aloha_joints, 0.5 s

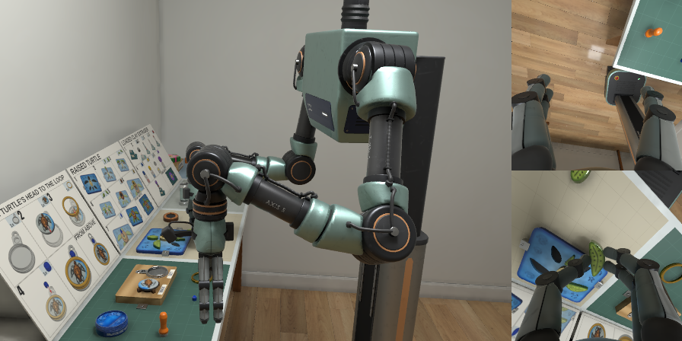R joints 1 2 102 2 -102 -117, 420 -249 73, 0 -1 -100, -46 89 -1, 16, tips 0 -17 145, 12 17 146, -12 17 146. L joints 3 30 115 34 -115 104, 409 345 187, 0 0 -100, 0 -100 0, 126, tips 0 75 145, 12 -74 147, -12 -74 147. Torso joints 839. Base. Camera 445 1086 615, -15 -96 -26, -99 14 4
[0.053, 0.525, 2.013, 0.585, -2.002, 1.810, 1.00, 0.000, 0.075, 0.145, 0.012, -0.074, 0.147, -0.012, -0.074, 0.147, 0.012, 0.037, 1.777, 0.032, -1.785, -2.038, 0.13, 0.000, -0.017, 0.145, 0.012, 0.017, 0.146, -0.012, 0.017, 0.146, 0.839, 0.000, 0.000, 0.000]

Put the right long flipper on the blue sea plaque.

[0.053, 0.526, 2.014, 0.586, -2.002, 1.811, 1.00, 0.000, 0.075, 0.145, 0.012, -0.074, 0.147, -0.012, -0.074, 0.147, 0.147, 0.146, 1.635, 0.143, -1.782, -1.112, 0.01, 0.000, -0.008, 0.142, 0.012, 0.011, 0.144, -0.012, 0.010, 0.144, 0.839, 0.000, 0.000, 0.000]
